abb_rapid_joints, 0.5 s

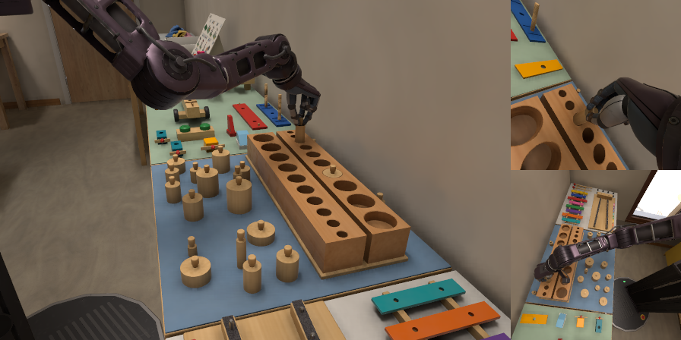R joints 25 30 -14 77 22 -59 15, 575 -303 124, 3 -2 -100, 99 -13 3, 5, tips 13 30 105, 21 46 105, 5 49 105, -8 35 48, -18 34 43. Torso joints 758. Base. Camera -116 -827 423, 64 62 -45, 70 -72 -1
MoveAbsJ [24.6,29.7,-14.1,77.4,22.4,-58.8,15.3], vmax, fine, tool0;
g_MoveTo 4.5;
Set_thumb [12.5,30.3,104.6];
Set_index [20.7,46.0,105.3];
Set_middle [5.2,48.8,105.3];
Set_ring [-8.3,34.7,48.1];
Set_little [-17.9,33.8,43.5];
Set_torso [757.7];
Set_base [0.0,0.0,0.0];

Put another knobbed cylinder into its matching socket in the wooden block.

MoveAbsJ [24.3,29.0,-14.4,75.1,21.9,-56.5,14.9], vmax, fine, tool0;
g_MoveTo 0.0;
Set_thumb [13.3,39.1,101.5];
Set_index [19.4,41.5,103.7];
Set_middle [5.5,43.9,103.3];
Set_ring [-8.4,34.8,48.0];
Set_little [-17.6,33.8,43.3];
Set_base [-0.1,-0.1,0.0];
